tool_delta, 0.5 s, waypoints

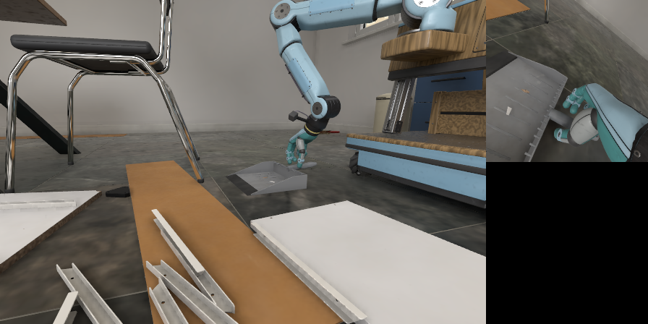R 199 198 936, -10 99 -4, -34 0 94, 38, tips 15 16 125, 21 72 123, 5 65 111, -9 33 90, -19 36 80. Camera 262, 0 21 98, 100 0 0

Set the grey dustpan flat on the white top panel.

R499500514500500500504t500500500i500505502m500504506r500500507l500500507
